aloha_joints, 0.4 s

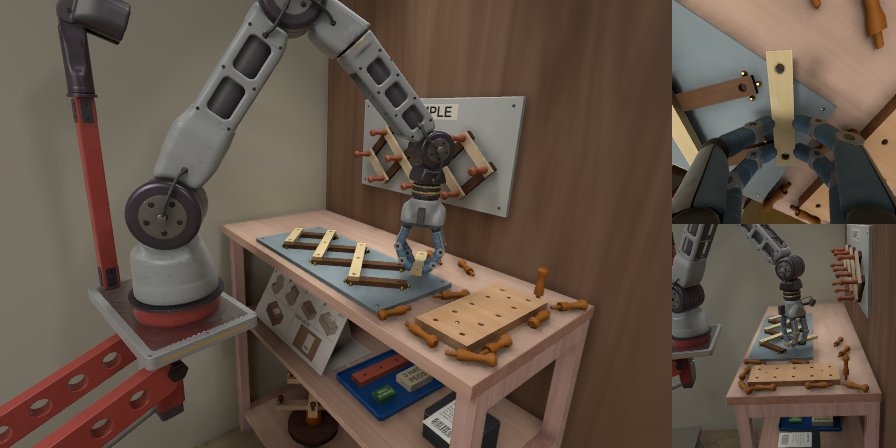R joints 33 26 111 1 44 31, 719 -276 57, 0 2 -100, 42 -91 -2, 18, tips 18 -17 146, 18 17 146, -18 18 146, -18 -16 146. Torso joints 375. Base. Camera 18 -700 371, 69 67 -28, 70 -71 2
[0.583, 0.461, 1.933, 0.017, 0.760, 0.547, 0.14, 0.018, -0.017, 0.146, 0.018, 0.017, 0.146, -0.018, 0.018, 0.146, -0.018, -0.016, 0.146, 0.375, 0.000, 0.000, 0.000]

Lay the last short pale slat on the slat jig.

[0.573, 0.402, 2.047, 0.008, 0.722, 0.358, 0.02, 0.018, -0.001, 0.139, 0.018, -0.007, 0.135, -0.018, -0.007, 0.135, -0.018, 0.009, 0.134, 0.375, 0.000, 0.000, 0.000]
